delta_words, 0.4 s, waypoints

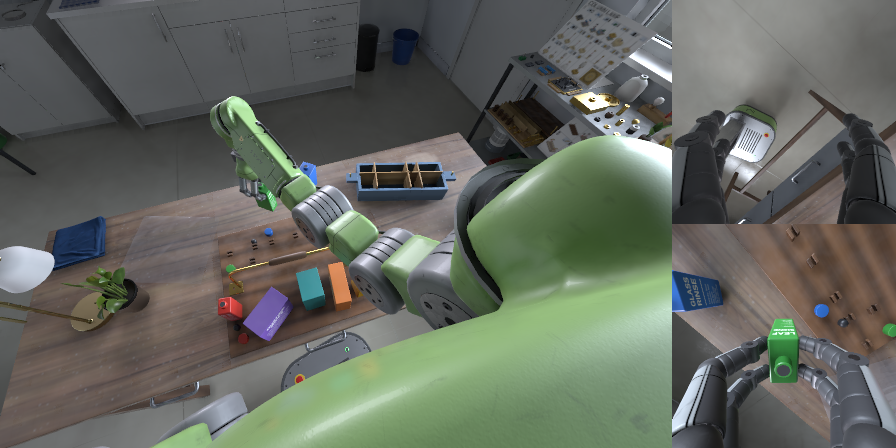R -229 631 489, 0 100 0, -36 0 -93, 28, tips 19 -22 146, 18 22 146, -18 21 146, -18 -22 146. L -531 648 -338, 0 100 0, -84 0 55, 126, tips 18 74 147, 18 -74 147, -18 -74 147, -18 74 147. Base. Head -30 60. Camera 772, 0 87 50, 100 0 0

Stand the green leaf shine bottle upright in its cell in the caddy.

R right 141 up 44 away 27 cw 19 close 14t500513495i500482494m500482494r500518493 L right 0 B500500500
